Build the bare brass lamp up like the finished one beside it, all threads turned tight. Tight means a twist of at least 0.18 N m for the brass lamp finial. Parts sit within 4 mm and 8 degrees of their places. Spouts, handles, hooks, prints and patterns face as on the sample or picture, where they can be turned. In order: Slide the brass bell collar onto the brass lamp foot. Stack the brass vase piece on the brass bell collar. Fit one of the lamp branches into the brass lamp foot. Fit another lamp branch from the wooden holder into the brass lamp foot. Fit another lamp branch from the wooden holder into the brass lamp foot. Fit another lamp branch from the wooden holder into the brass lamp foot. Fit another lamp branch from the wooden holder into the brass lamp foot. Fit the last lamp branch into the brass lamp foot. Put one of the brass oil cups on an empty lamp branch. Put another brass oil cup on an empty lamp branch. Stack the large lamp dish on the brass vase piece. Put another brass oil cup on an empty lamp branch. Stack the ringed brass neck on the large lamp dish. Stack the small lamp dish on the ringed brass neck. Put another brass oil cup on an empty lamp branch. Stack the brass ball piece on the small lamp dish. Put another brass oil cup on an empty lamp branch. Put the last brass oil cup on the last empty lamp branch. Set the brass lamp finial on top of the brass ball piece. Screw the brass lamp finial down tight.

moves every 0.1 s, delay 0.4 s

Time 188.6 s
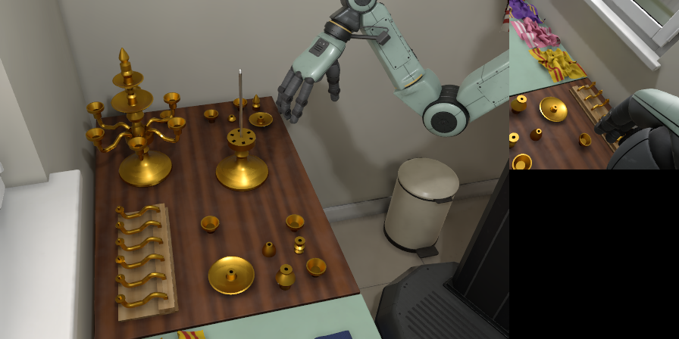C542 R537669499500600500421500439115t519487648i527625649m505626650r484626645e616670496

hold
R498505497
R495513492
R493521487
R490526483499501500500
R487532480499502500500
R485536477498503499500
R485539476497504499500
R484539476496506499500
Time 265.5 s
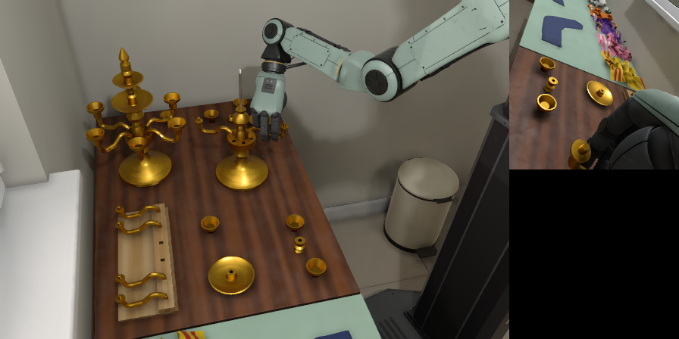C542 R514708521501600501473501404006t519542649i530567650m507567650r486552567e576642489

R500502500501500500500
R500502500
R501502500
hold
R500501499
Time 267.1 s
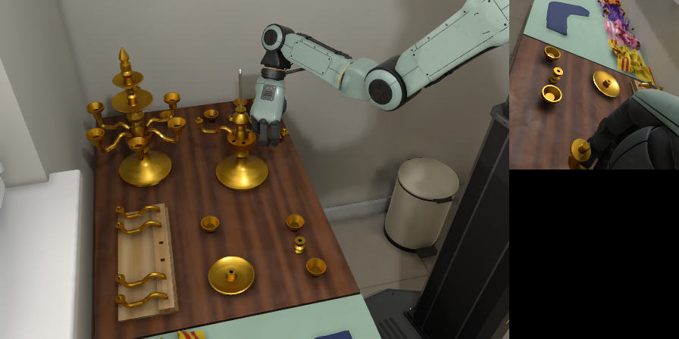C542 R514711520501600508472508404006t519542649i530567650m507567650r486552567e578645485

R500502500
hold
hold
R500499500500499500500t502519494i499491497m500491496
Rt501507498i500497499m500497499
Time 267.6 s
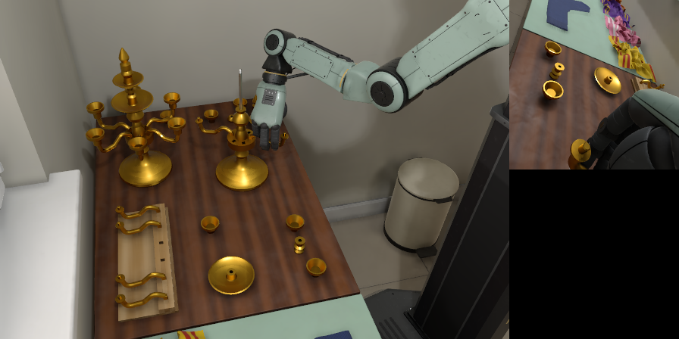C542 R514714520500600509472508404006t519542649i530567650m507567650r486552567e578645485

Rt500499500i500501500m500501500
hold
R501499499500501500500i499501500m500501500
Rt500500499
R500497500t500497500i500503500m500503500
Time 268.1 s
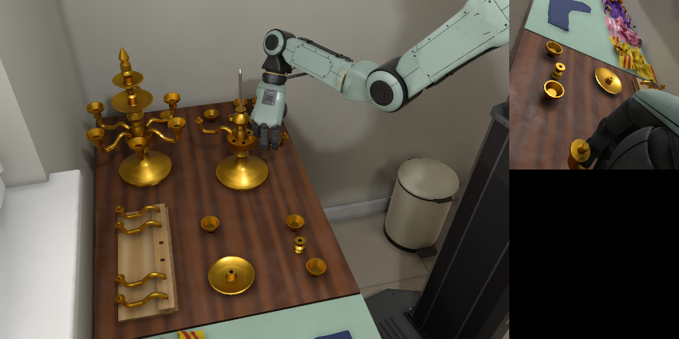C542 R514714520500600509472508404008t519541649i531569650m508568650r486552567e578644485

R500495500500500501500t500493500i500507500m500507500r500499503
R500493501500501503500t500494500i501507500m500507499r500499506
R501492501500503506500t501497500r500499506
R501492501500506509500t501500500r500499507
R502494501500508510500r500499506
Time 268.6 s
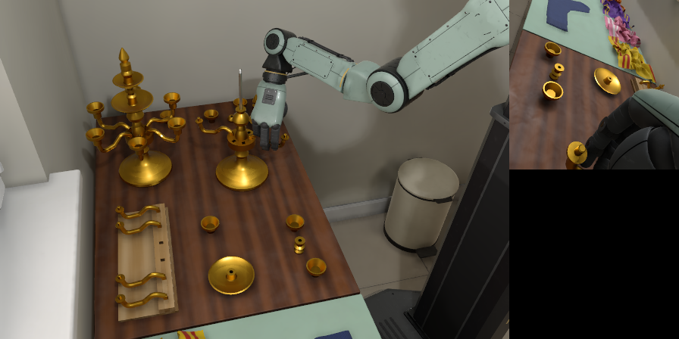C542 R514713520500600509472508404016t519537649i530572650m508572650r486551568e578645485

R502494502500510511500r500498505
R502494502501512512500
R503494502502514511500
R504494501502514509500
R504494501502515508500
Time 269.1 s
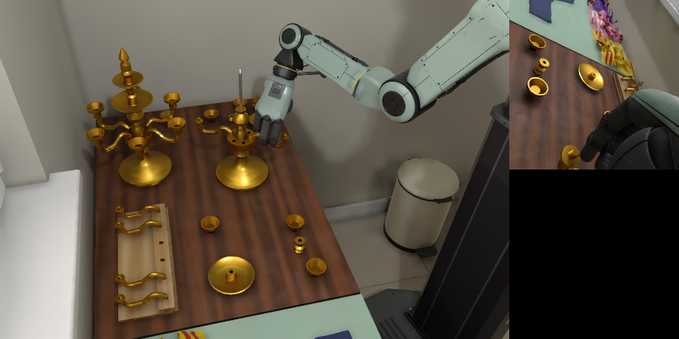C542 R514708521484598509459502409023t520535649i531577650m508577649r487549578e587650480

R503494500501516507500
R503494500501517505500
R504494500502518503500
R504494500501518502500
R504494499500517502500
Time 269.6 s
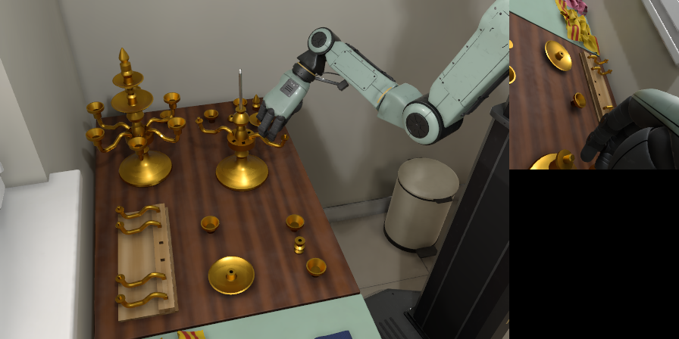C542 R515705522472594519435495424023t520535649i531577650m508577649r487548579e599657469

R503495499500517501500
R503495499500517500500
R503495498499518500500
R503495497498518500500
R503495498498517499500
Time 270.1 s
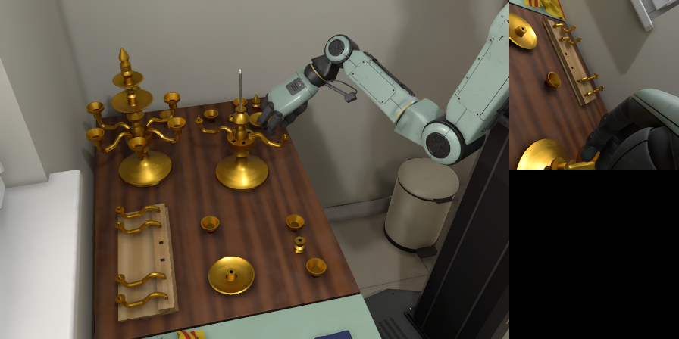C542 R518701522477593528413493451023t520535649i531577650m508577649r487548579e607660458

R503496498497517499500
R503496498496517499500
R504496497496517499500
R503496497496517499500
R503496496495517500500
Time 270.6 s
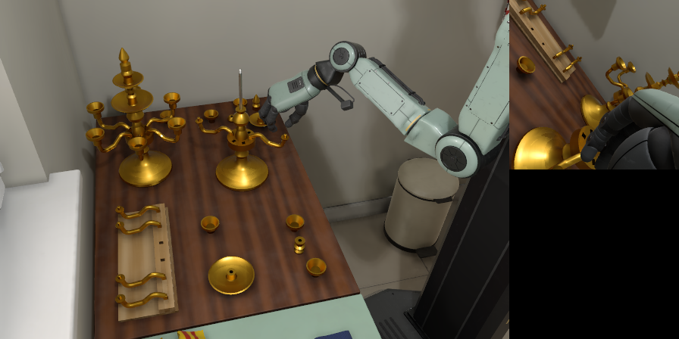C542 R520699521488595530402493483023t520535649i531577650m508577649r487548579e612661451

R504496496494517500500
R504496496494516500500
R503497496494516500500
R503497496493516500500
R504497495493516501500
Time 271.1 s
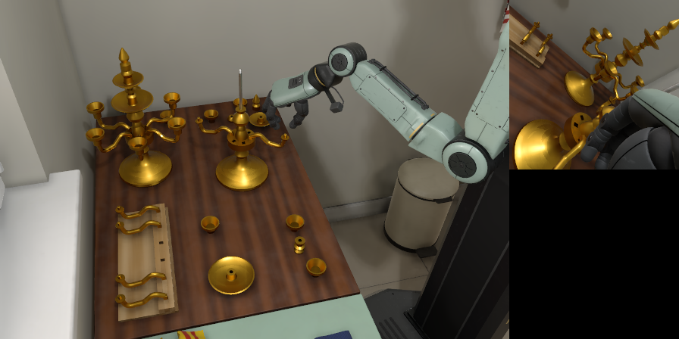C542 R522697519499597523402495517023t520535649i531577650m508577649r487548579e614662448

R504497495493516502500
R504497493493516502500
R504497493492516502500
R505498493492515503500
R505497493493513503500
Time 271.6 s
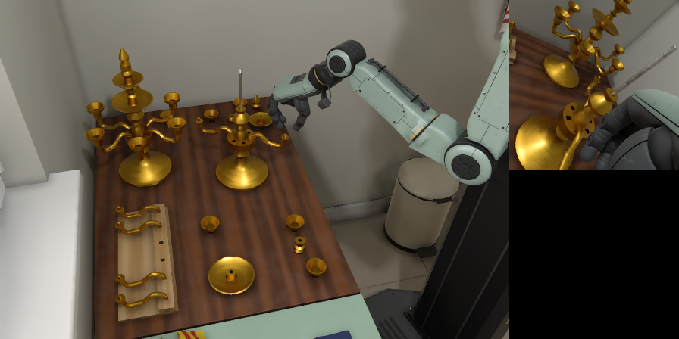C542 R525695516503600509412498547023t520535649i531577650m508577649r487548579e615662447

R505496492494511503500
R505495493495509503500
R503496495497505501500
R501499498
hold
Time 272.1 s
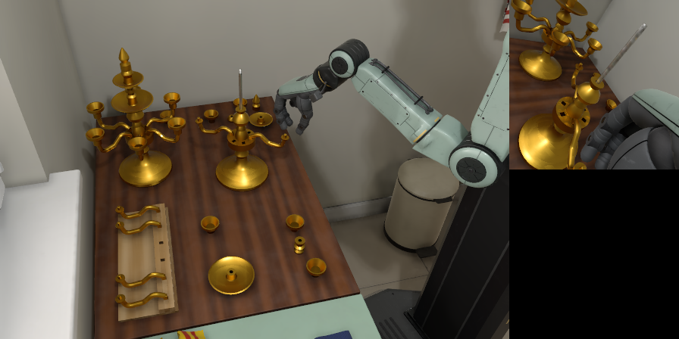C542 R527693512498600495428502569023t520535649i531577650m508577649r487548579e617662445

hold
hold
Ri500501500
Rt500495501i500507502m500503501r500500501
Rt499481503i499520503m500515503r500498515
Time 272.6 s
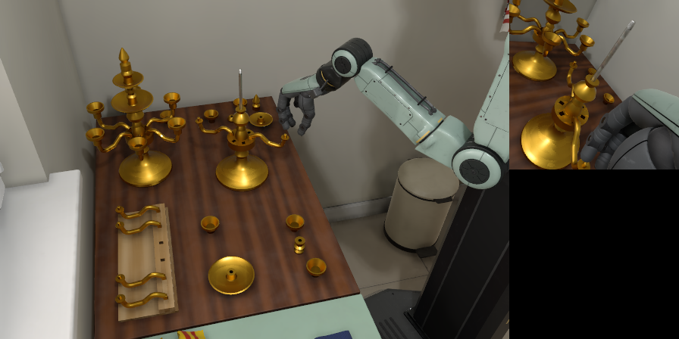C542 R528692510497600493431503572023t520535649i531577650m508577649r487548579e618662445

Rt500465501i498536501m499529503r498512546
Rt500461498i497536498m498534501r497555563
Rt501471496m498532498r496575547
Ri498512497r499564517
Ri499506499m499511498r501525500
Rr501510498
hold
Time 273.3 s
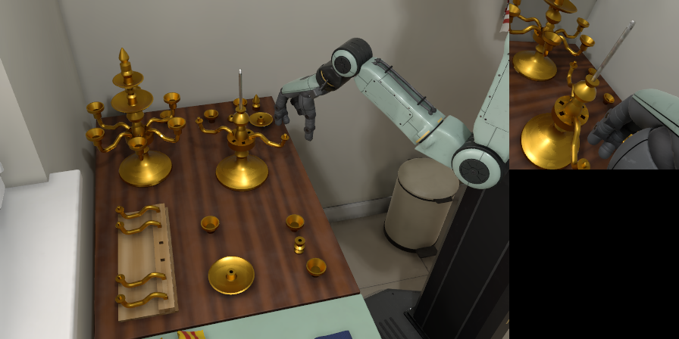C542 R528692510497600493431503572098t519496650i528617651m506610653r484579640e618662445

R500500501500501500500t500505501i500498501m500499500r500500499
R496502504500504500500t500509501i500496501m500495500r500493500
R492504506500508501500t500512501i500493501m500492500r500490500
R492504507500513501500t499511500i500491500m500490500r500490500
R493502506500516501500t499511500i500490500m500490500r500490500
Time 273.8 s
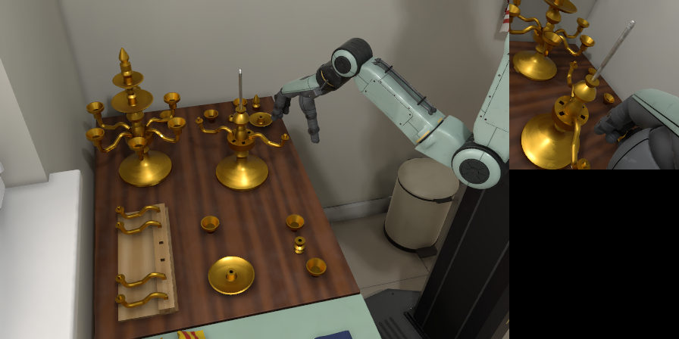C542 R528692511497600493431503572115t520488648i527624649m505625650r484625645e618662445

R493502505500517501500t500510500i500491500m500489500r500489500
R494502504501517501500t500511500i500491500m500489500r500489500
R494502505501517501500t500511500i500490500m500489500r500489500
R494502505500517501500t500510500i500491500m500489500r500489500
R494503504500517500500t500509500i500491500m500489500r500489500
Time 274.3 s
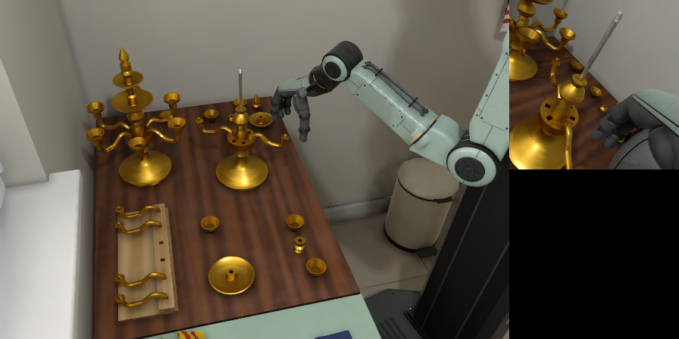C542 R524694514494600493449503586088t519505649i527611650m505612650r484610645e614662447

R494504505500518500500t500508500i500490500m500489500r500489500
R494504505501518501500t500508500i500489500m500489500r500489500
R494505504501517501500t500509500i500489500m500489500r500489500
R494506504500517501500t500510500i500489500m500489500r500495500
R493507505500517501500t500508500m500494500r500495500
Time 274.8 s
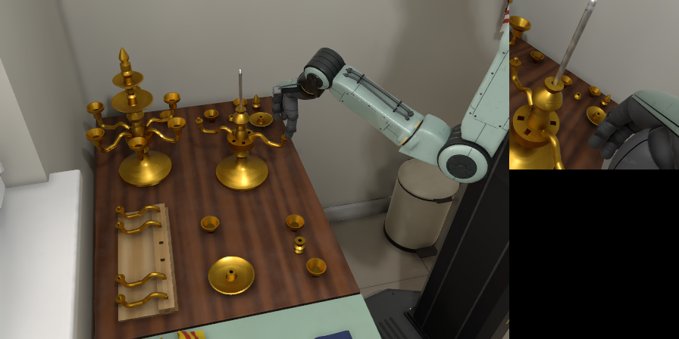C542 R521696516491600497480502598056t519520649i527596650m505594650r484592645e608661450

R493508505501515500500t500504500i500493500m500495500r500497500
R494509504501513500500t500501499i500496499m500498499
R496510503500510500500t500506498i500494498m500496499
R498511502500507500500t500501500i500498500m500499500
R499508501500504500500t500504500i500498500m500499500
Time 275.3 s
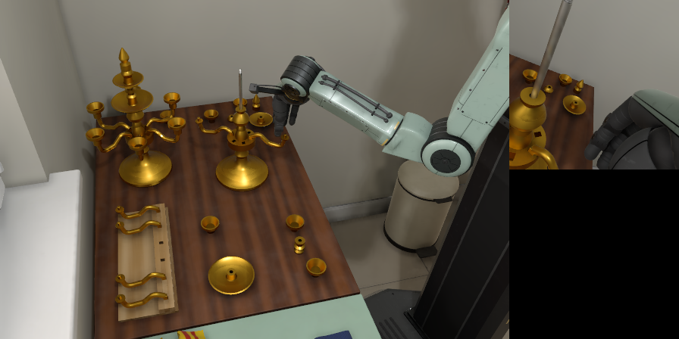C542 R517699519488599501514501599028t519533649i527581651m505579650r484580645e599660453

R499503500t501506499i500497500m500499500
Rt500499500i500502500m500501500
hold
R500500500
hold
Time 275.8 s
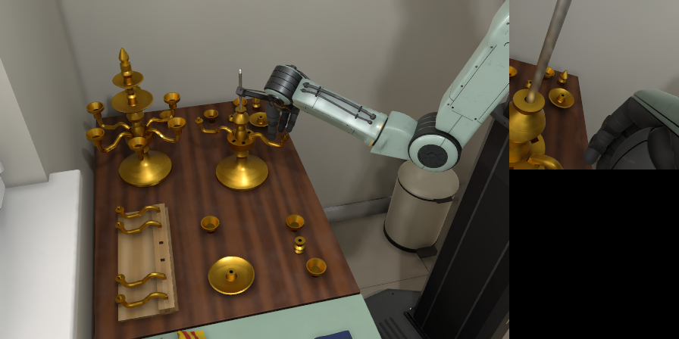C542 R515704521489599503528500596019t520537648i527575650m505576650r484578645e595659454

hold
hold
R500505500
R499510500500500501500
R499515500
R500518500
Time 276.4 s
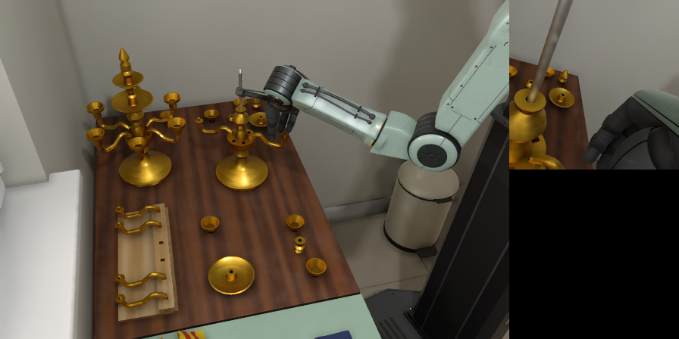C542 R515704521489599503528500596022t519536648i527577650m505577650r484578645e595659454

R501516500
R500513500
R500509500
R500505500
hold
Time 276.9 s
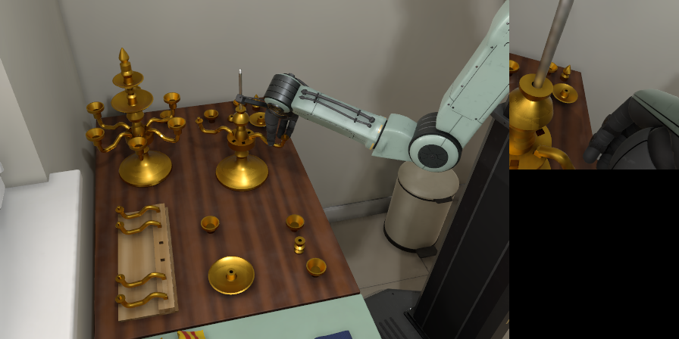C542 R515711521488599503528501596022t519536648i527577650m505577650r484578645e596659454

hold
hold
Rt500502500i500497500m500497500r500497500
Rt500504500i500495500m500495500r500495500
Rm500495500r500495500
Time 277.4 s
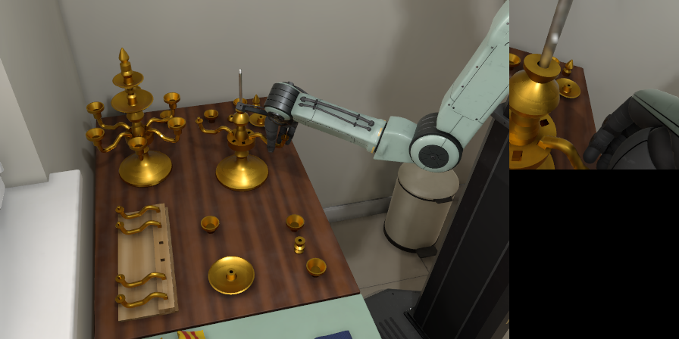C542 R515715521488599503528501596022t519536648i527577650m505577650r484578645e596659454

Rt500503500i500495500m500495500r500495500
Rt500503500i500495500m500495500r500495500
Ri500495500m500495500r500495500
Rt500503500i500494500m500495500r500495500
Rt500503499i500497499m500499499r500494500
Rt501513496i500493497m500497498
Rt502522492i500489495m500495497
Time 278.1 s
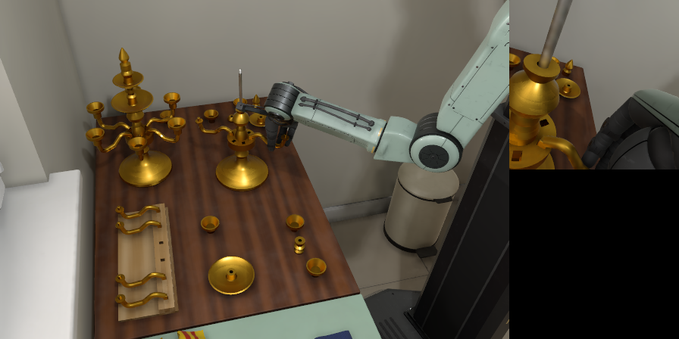C542 R515715521488599503528501596010t520540648i527570650m505570650r484570645e596659454

Rt503524491i500487495m500493497
Ri499486495m501492497
Rr500499500
Rt502522492i499485494m501492496
hold
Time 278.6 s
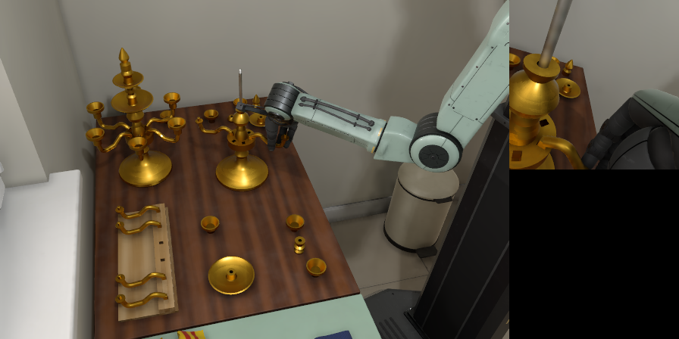C542 R515715521488599503528501596007t520543648i527568650m505569650r484564646e596659454

hold
R499497500499500497500
R498495501498500495500
R498494501499500496500
R500494500
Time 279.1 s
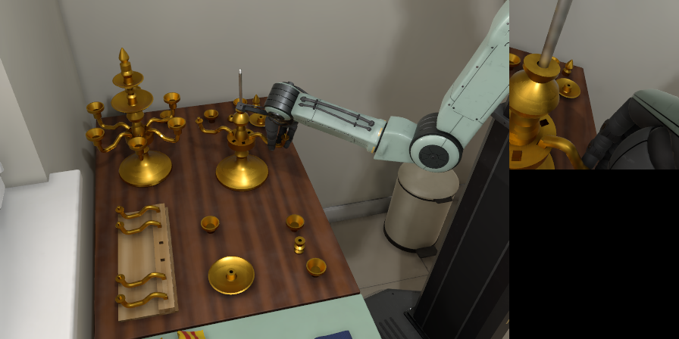C542 R515715521488599503528501596006t520543648i527568650m506568650r484563646e596659454

R500493500
R500493500
R500493500
R500494500
R500494500
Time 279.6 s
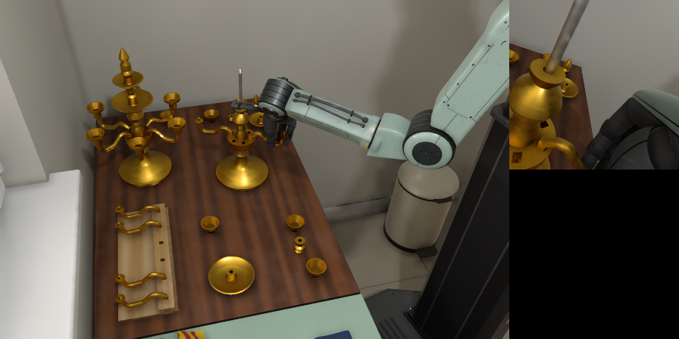C542 R515712521493600502528500596006t520543648i527568650m506568650r484563646e593658455

R500494500
R500494500
R500494500
hold
hold
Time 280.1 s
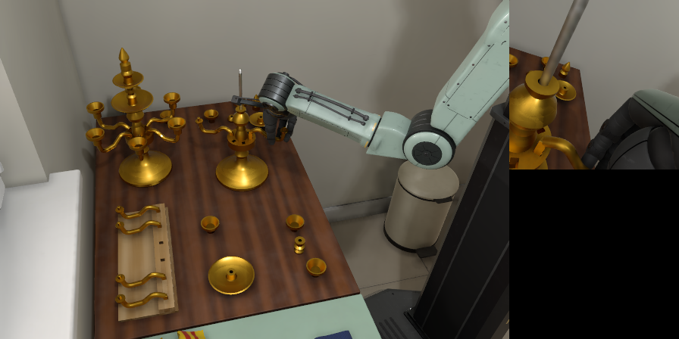C542 R515709521493600502528500596006t520543648i527568650m506568650r484563646e593658455

hold
hold
R506494504500497500500
R511488510500494500500
R511486517500490501500
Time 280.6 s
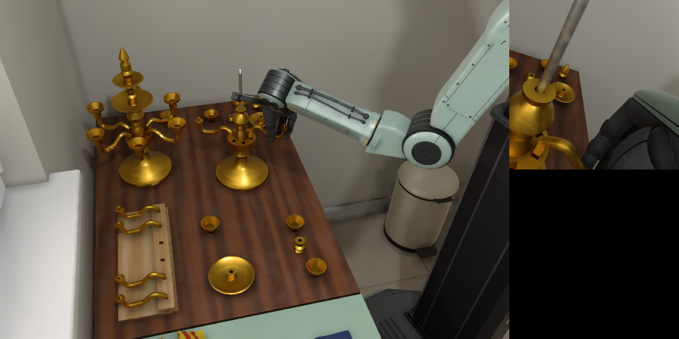C542 R515708521493600502528500596006t520543648i527568650m506568650r484563646e593658456

R507486522501487501500
R501486526501484500500
R496486527501482500500
R493487525500482501500
R492488522500482501500
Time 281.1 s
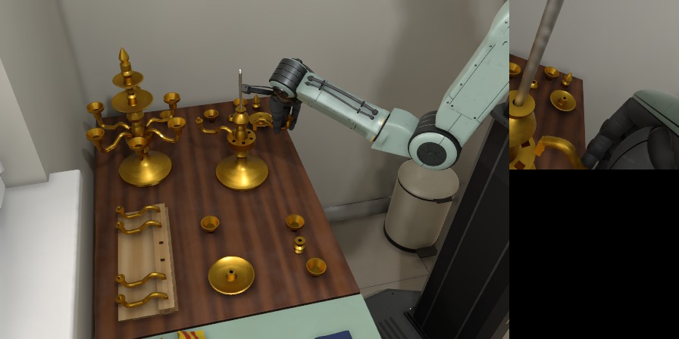C542 R518702528492600501514500599006t520543648i527568650m506568649r484563646e597659456

R491489520501482501500
R489489517501482501500
R487489515501482500500
R486490513500481500500
R484491512500481501500
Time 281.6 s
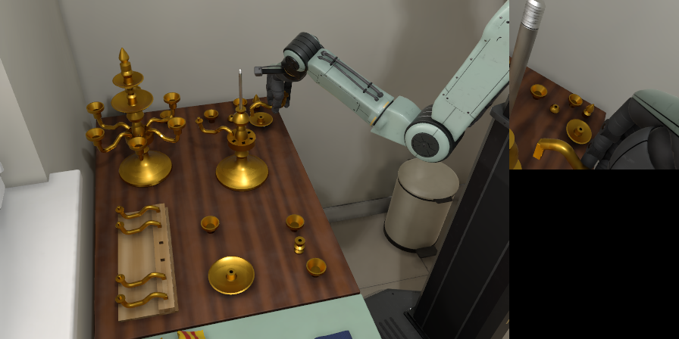C542 R514695541492600498478500598006t520543648i527568650m506568649r484563646e596658462

R483491510500482501500
R483491508500482500500
R482491506500482500500
R480492504500482500500
R479492502500482500500
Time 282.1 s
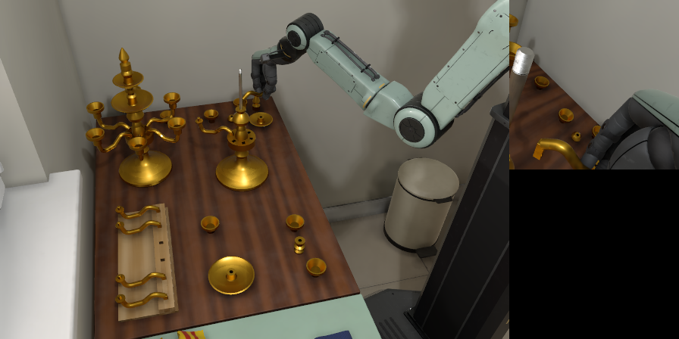C542 R506690548493600496445500584006t520543648i527568650m506568649r484563646e591655471

R479491500500482500500
R479491499500483501500
R479491499500486501500
R481492500500489500500
R489494500500494500500
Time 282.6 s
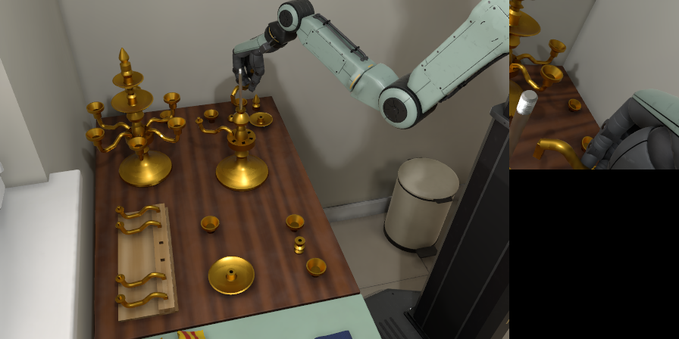C542 R494686550496600494419501559006t520543648i527568650m506568649r484563646e583649480

R497498500
Rt503523492m500493497
hold
hold
hold
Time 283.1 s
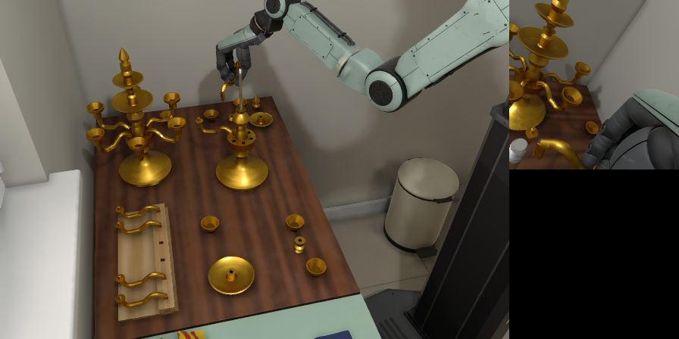C542 R487683550497600493411500545006t520543648i527568650m506568649r484563646e577644485

hold
R500500500
hold
hold
hold
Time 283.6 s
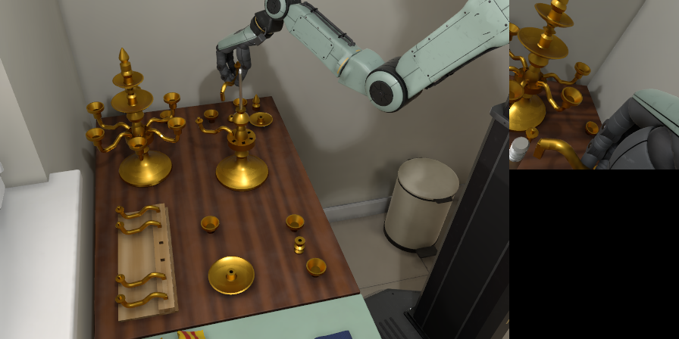C542 R487683550497600493411500545006t520543648i527568650m505568650r484563646e577644485

R500501500
R500507500e500507500
R500515499e500516500
R500521499e500521499
R500525500e501521499
R500522500e501520499
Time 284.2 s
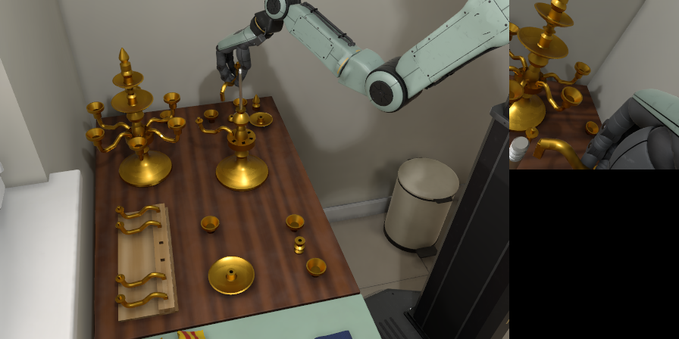C542 R487684550497600493411500545006t520543648i527568650m505568650r484563646e577646485

R500518500e500520500
R500519500e500521500
R501520500e500521500
R501519500e500521500
R500517500e500521500
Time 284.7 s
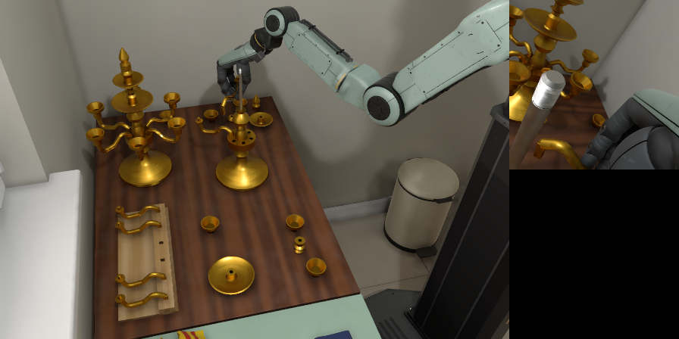C542 R487696550497600493411500545006t520543648i527568650m505568650r484563646e578657485

R500512500e499519501
R500505500
hold
hold
hold
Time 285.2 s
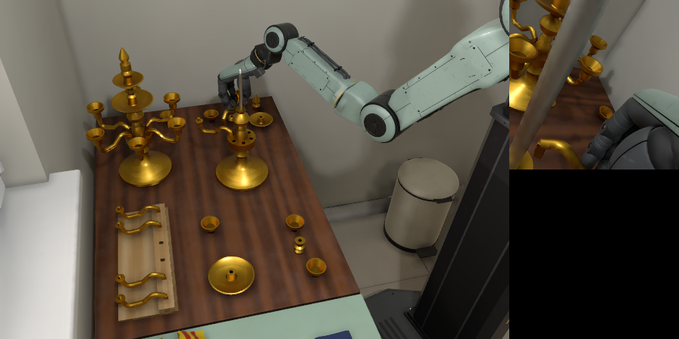C542 R487707550497600493411500545006t520543648i527568650m505568650r484563646e577669485

hold
R500503501500496500500
R500506503501492501500
R501504505501489501500
R502501505500487501500
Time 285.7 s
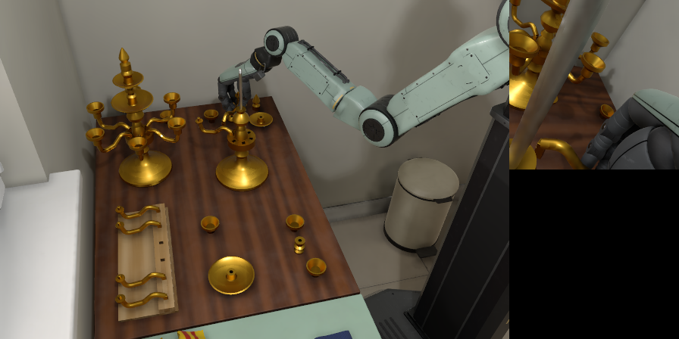C542 R487708550497600493411500545006t520543648i527568650m505568650r484563646e577669485

R501498505500485501500
R501498504500484500500
R501497503500484500500
R500496502500484500500
R499496500500484500500
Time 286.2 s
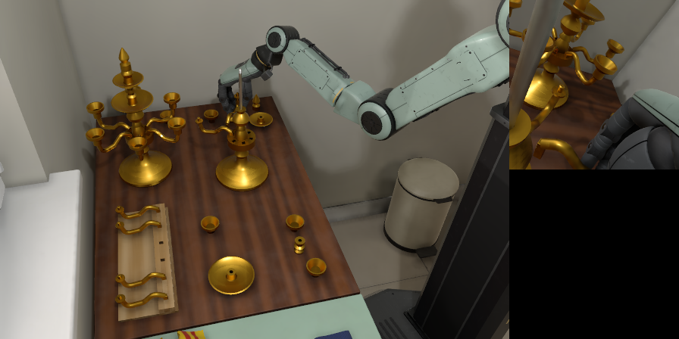C542 R487710552497600493403499524006t520543648i527568650m505568650r484563646e576666490

R498496498500485500500
R499496496500486499500
R499496494499488499500
R500499492499491499500
R501503492499494499500i500483493m500495498
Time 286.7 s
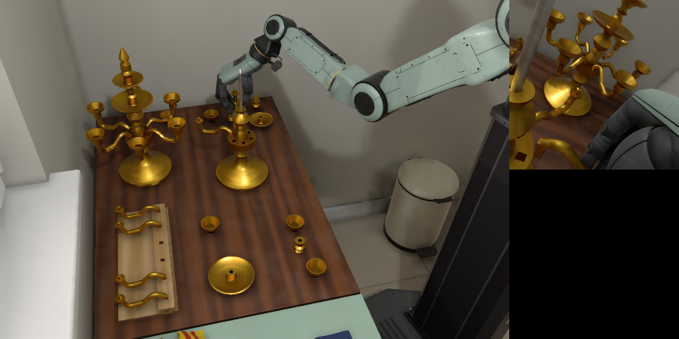C542 R487708553499600493400499493006t520543648i527568650m505568649r484563646e573659498

R501504492499496500500
hold
R502504493499499499500
Rt507522492
Rt508523492i498483494m500495499
